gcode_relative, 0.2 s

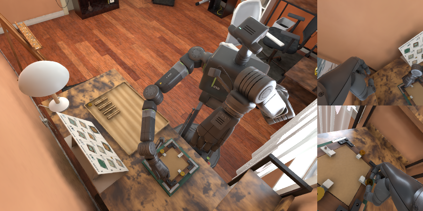R 562 -62 54, 0 0 -100, 13 99 0, 10, tips 18 29 107, 18 63 108, 7 44 70, -10 41 62, -22 40 56. L 581 35 621, 0 0 -100, -97 25 0, 6, tips 17 -32 106, 18 -62 108, 6 -43 74, -10 -41 66, -22 -39 59. Base. Camera 893 36 1145, -52 -27 -81, -56 82 8

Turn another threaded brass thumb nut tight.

T1 G91 G1 X-0.3 Y-0.7 Z0.2 A0.0 B-0.1 C-16.0 S0.0
T2 G91 G1 X0.0 Y0.0 Z0.0 A0.0 B0.0 C0.0 S5.6
